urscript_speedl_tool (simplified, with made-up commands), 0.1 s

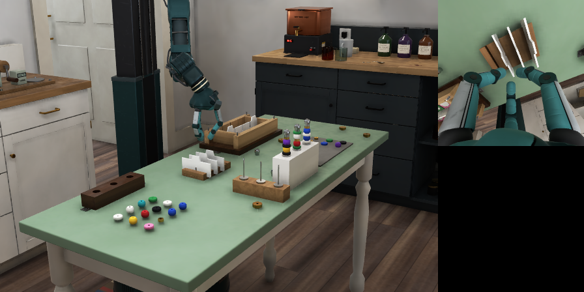R -59 523 1774, -4 100 -3, -100 -4 2, 22, tips 0 -19 152, 17 10 152, -17 10 152. Base. Camera 644, -1 30 95, 100 2 0

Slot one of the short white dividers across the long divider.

speedl(in_tool([0.145, 0.044, 0.035, -0.01, 0.04, 0.22]), a=5)
rq_move(217)
set_thumb([0.000, 0.000, 0.000])
set_index([0.000, 0.000, 0.000])
set_middle([0.000, 0.000, 0.000])
set_base([0.000, 0.000, 0.00])
